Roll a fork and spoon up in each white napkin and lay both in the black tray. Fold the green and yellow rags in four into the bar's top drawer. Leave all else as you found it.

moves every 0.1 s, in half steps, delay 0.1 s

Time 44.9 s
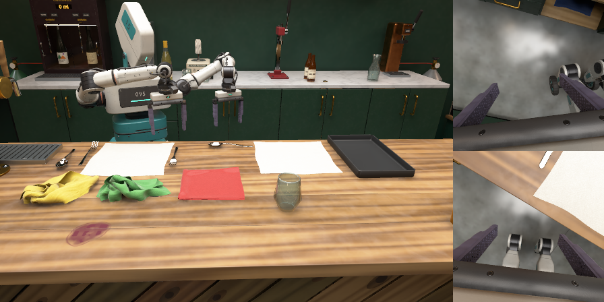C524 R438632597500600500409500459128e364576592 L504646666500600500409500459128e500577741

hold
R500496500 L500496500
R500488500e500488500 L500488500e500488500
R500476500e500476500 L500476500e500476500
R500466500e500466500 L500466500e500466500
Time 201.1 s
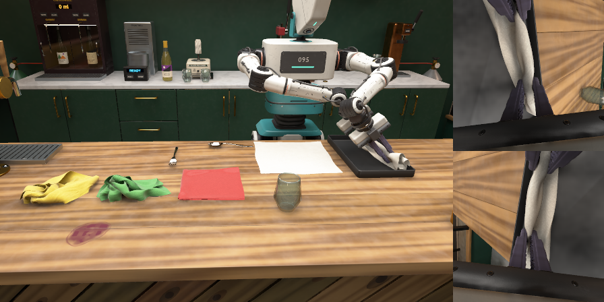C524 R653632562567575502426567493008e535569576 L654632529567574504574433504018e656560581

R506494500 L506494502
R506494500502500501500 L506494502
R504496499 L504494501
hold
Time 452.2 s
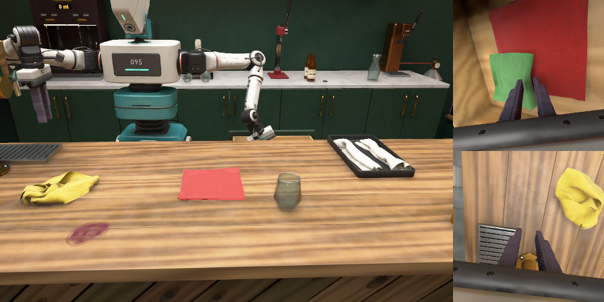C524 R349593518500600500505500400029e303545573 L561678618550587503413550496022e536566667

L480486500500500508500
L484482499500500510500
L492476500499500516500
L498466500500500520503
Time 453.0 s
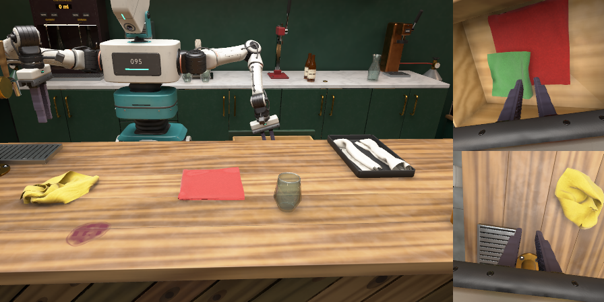C524 R349593518500600500505500400029e303545573 L558665618527596502404527496026e532555675

L537450501500500518500e491482508
L547450503500500518500e496488503
L551448502500500518500e502498498
L553446501499500516500
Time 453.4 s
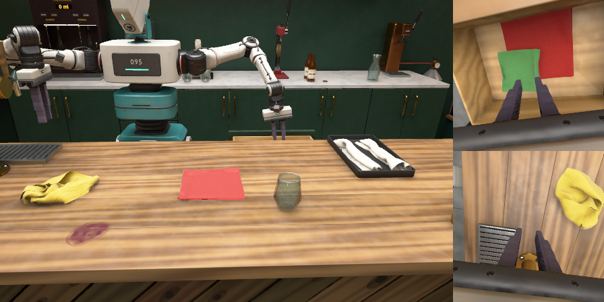C524 R349592518500600500505500400029e303545573 L568653618513599501401513496028e530550677

L553448501499500515500
L553446501500500510500
L555446501500500508500
L551450502500500508500
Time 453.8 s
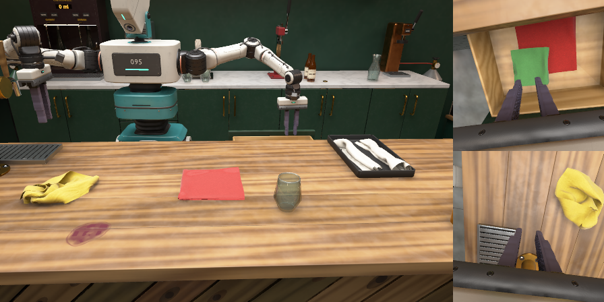C524 R349593518500600500505500400029e303545573 L579641618503600501400503496028e532551674

L533468501
hold
hold
hold
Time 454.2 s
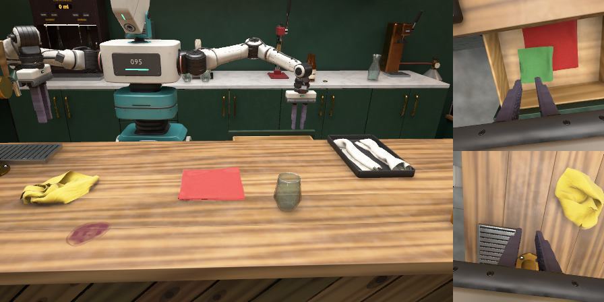C524 R349593518500600500505500400029e303545573 L585635618500600500400500496028e534551670

hold
hold
L499476496500510500500
L500454488500520500500
L498452482500522500500
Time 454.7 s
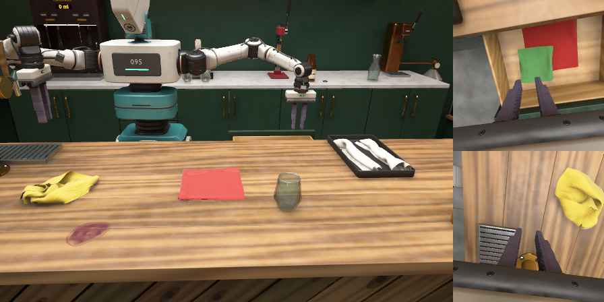C524 R349593518500600500505500400029e303545573 L585633618500600500400500499028e534550671

L497460476498522500500
L494468469498526500500
L488476462498528498500
L478480451496528499500
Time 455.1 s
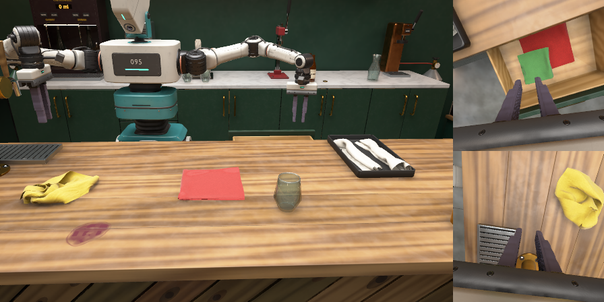C524 R349593518500600500505500400029e303545573 L584624613500600499401500517028e534549669

L468482443496528499500
L460486437496528499500
L455488432496528499497e512510479
L453486430494530499497e514514477
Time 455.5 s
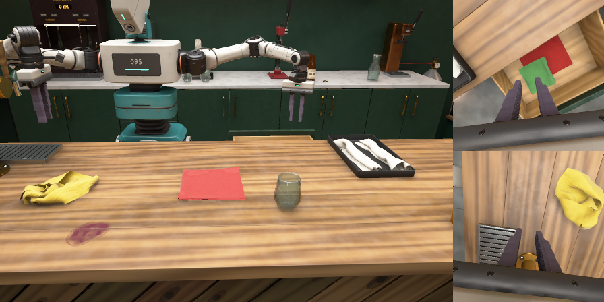C524 R349593518500600500505500400029e303545573 L578620601501600496407502538028e536549666

L451488430494530499500
L449490433496528499500
L448490437496528499500
L449492441494528499500
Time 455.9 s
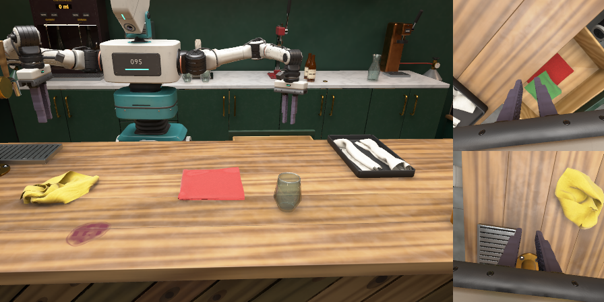C524 R349593518500600500505500400029e303545573 L567617585501600493418505558025e539551660

L450492443492528500500
L448492443492530500500
L444492444493530497500
L442492445493530497500
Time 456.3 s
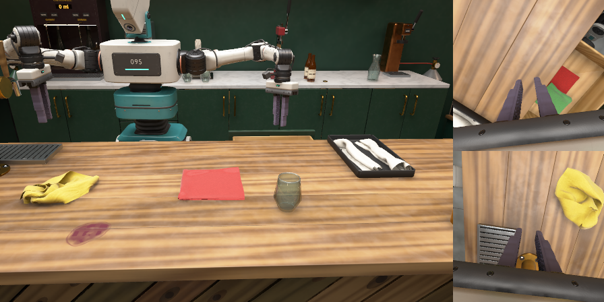C524 R349593518500600500505500400029e303545573 L555615572500599488433509574025e541553654

L440492445494528499500
L438494445494528499500
L436494448492530500500
L434494448492530500500
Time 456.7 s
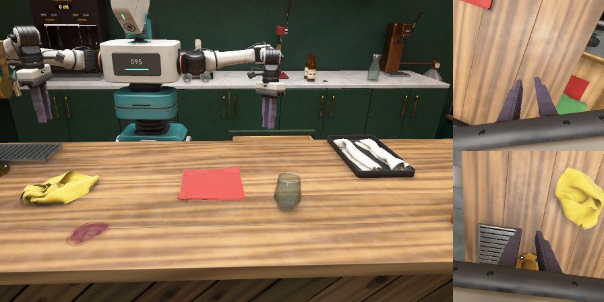C524 R349593518500600500505500400029e303545573 L542613560498599483452514587025e544555646

L432494449493528497500
L430496449493528497500
L431496451492530500500
L431494451492530500500
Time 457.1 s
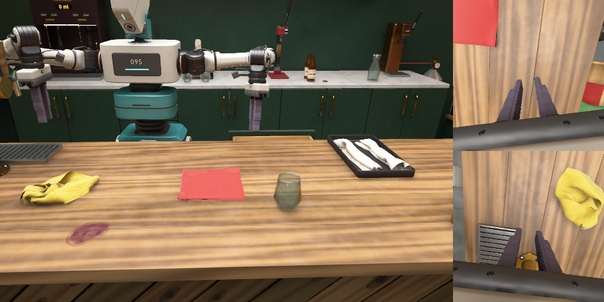C524 R349593518500600500505500400029e303545573 L527612549496598479473519594025e545557635

L429494453491528498500
L427496452489530498500
L425496452488530500497
L423494454488530500500
